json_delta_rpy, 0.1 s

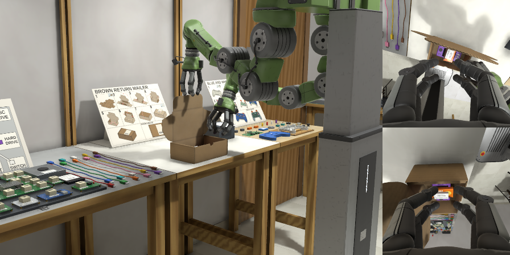R 531 -75 107, 0 47 -88, -100 1 0, 29, tips 18 -23 147, 18 23 147, -18 22 147, -18 -22 147. L 574 48 282, 3 0 -100, 29 -96 1, 30, tips 18 23 147, 18 -23 147, -18 -23 147, -18 23 147. Base. Camera -772 1524 500, 66 -73 -18, -74 -67 0

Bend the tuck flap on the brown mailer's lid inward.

{"right": {"grip": 0.24}, "left": {"position": {"x": 11.4, "y": -8.5, "z": 0.4}, "rotation": {"roll": 0.3, "pitch": -0.2, "yaw": -3.7}}}
